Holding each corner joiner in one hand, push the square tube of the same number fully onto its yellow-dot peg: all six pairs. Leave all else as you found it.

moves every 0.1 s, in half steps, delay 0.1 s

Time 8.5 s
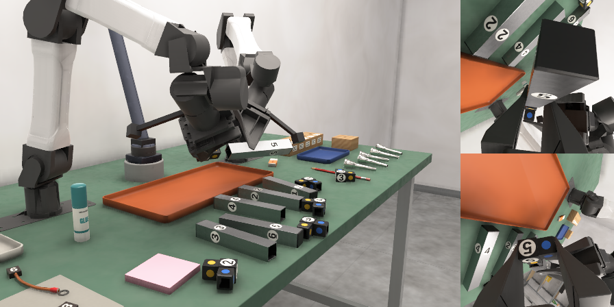C512 R489546462525559577469430564046 L513546467463550422528425440025

R503496503501496494500 L480482483493498495500
R503496503501496494500 L483482483493496495500
R501496502501496494500 L489480483491496495500
R503496503501494492500 L487480485491496495500
R505496503501494489500 L483480486
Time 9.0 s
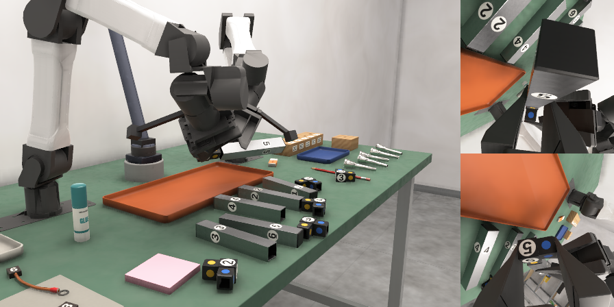C512 R490547462525559577466431564046 L508545466466550421526424441025

R511494504501494486500 L474480488492500496500
R518492506502494483500 L462476485489506499500
R525488508503492479500 L449470483487512500500
R526486509 L446470482
L448468484487518506500
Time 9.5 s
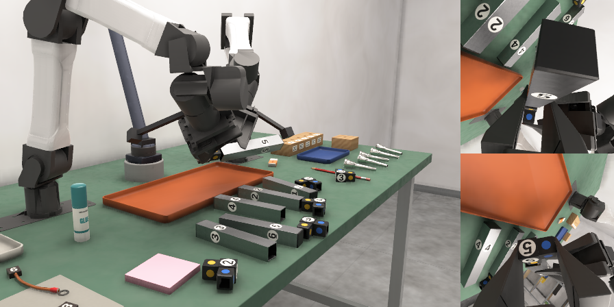C512 R490547461525560576462434565046 L508545465473551419526422443025

R527482511507496481500
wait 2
R524488506504500486500 L483478486490514503500
R518494503502504493500 L508486488492508496500
R521494503 L514486488492508496500
R519492505502502490500 L505484491493510501500
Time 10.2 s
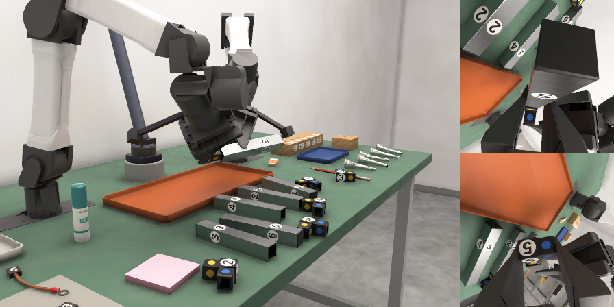C512 R490548461526561575463434566046 L509545465474552419523421443025

R514488507506500492500 L485482492494512508500
R505484512509500495500 L464484494496516514500
R503478519512498495500 L445482496495518519500
R505476519513498494500 L432478497496522524500
R510476518514498491500 L434476495494522521500
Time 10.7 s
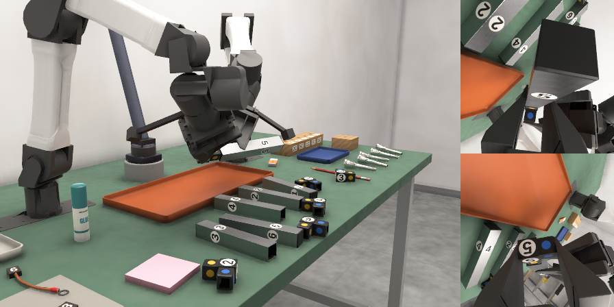C512 R489547462524560576465432565046 L507545465468551420526424441025

L441474495
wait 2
R514488507504500492500 L471480493493514504500
R503498500500502500500 L486486496496508501500
R495496504501504504500 L483488498495508504500
R491490511506504508500 L475486498496510511500
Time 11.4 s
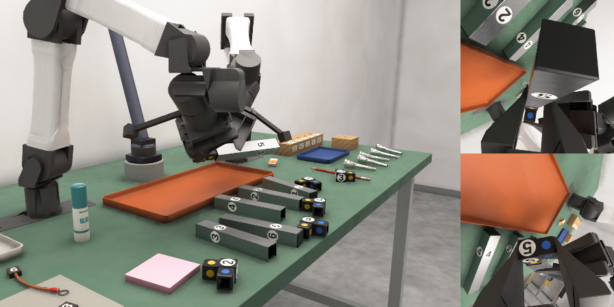C512 R487547462522561576468431565046 L506546466466551421529426440025

R481484518512504514500 L457484502499514521500
R475476523517504517500 L441480507501520533500
R475468526521506519500 L425476513502526540500
R482464528523508518500 L418472517505530543500
R494474521516506510500 L433474514503524531500
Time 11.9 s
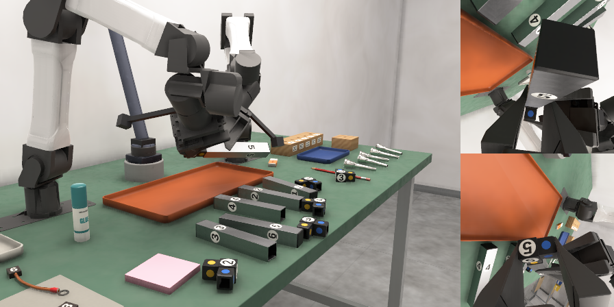C512 R482544465516558580481422560046 L499545467453547425536433435025

R509482514
L461476504
L464476504494518508500
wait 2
R545490507507500471500 L436442496482530513500
R570490506508498454500 L410410489470542517500
R592486507508496438500 L377380490460556520500
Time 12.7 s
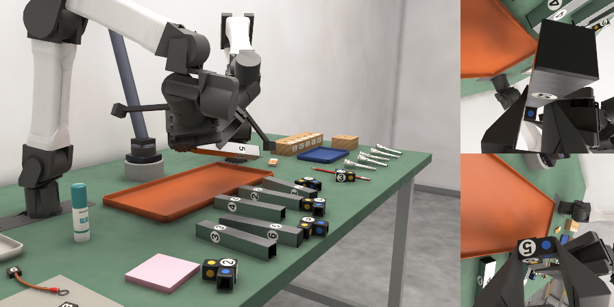C512 R479542467513556582489419557046 L494545468445543428541439432025

R613480507510496424500 L346352496450570524500
R631474508512494412500 L316326505438586528500
R647468508513492400500 L294304513429598530500
R646468506512490399500 L297314518430598532500
R644468505 L303322523433592532500
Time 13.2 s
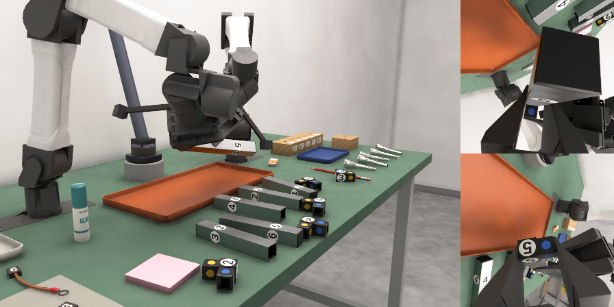C512 R481542467515554583487418556046 L491542467442541429540439432025

L299316519
R640470506510492406500 L310318513435588528500
R602482504507496434500 L366372502453564518500
R555494501503500466500 L431434495475534508500
R511496501499500496500 L486488502496508498500
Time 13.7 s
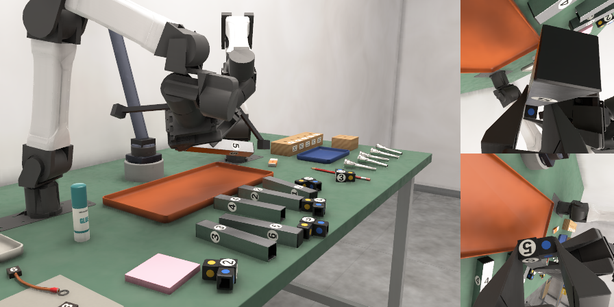C512 R479542467513555583488418556046 L490543467444542429542440432024

R476498499497502518500 L532528510511488491500
R469496500497502521500 L539534512514486488500
L537532510512486490500
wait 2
R486496502499502508500 L513506503503496495500
R498496501500500500517 L496486495496500498500
R500498503 L493482495494502499500
R500498500500500500500
hold
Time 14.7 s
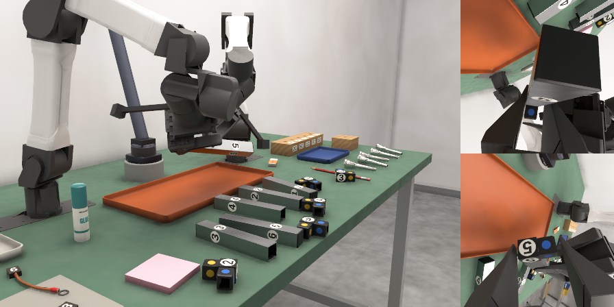C512 R478542467512555582489418556063 L491544468446544428542440432024

R500496500
R505496491499500498500
R513496478497502497500 L498484494
R523490462495502494500 L496488493498498501500
R527488449491504492500 L494494492504494505500
R533488436481510487500 L491506492513486510500
R535494427472520485478 L488520492523480515500
